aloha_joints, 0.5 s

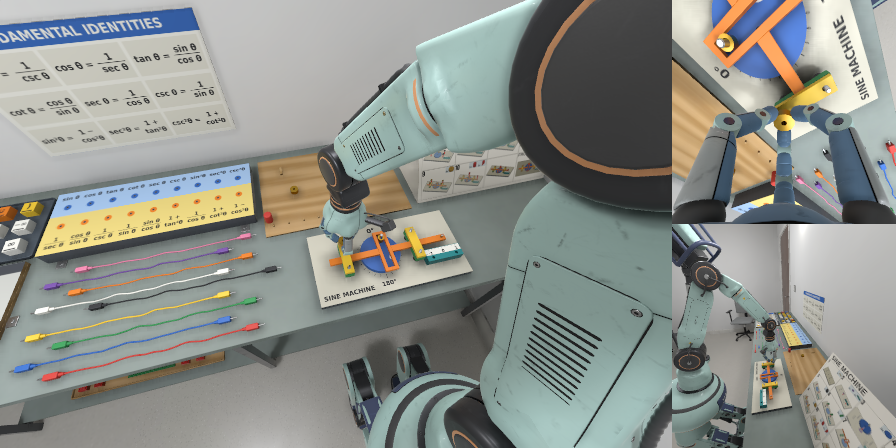R joints -16 9 124 -5 37 -95, 349 101 79, 1 0 -100, -42 91 -1, 19, tips 0 -16 146, 15 9 146, -16 10 146. Torso joints 199. Base. Camera 45 194 635, 53 -13 -84, -24 -97 0
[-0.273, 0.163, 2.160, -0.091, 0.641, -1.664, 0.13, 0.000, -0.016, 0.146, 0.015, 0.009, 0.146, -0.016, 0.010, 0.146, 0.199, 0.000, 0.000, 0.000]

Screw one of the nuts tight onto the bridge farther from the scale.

[-0.268, 0.173, 2.168, -0.079, 0.618, -1.678, 0.03, 0.000, -0.007, 0.143, 0.006, 0.001, 0.141, -0.007, 0.004, 0.142, 0.199, 0.000, 0.000, 0.000]
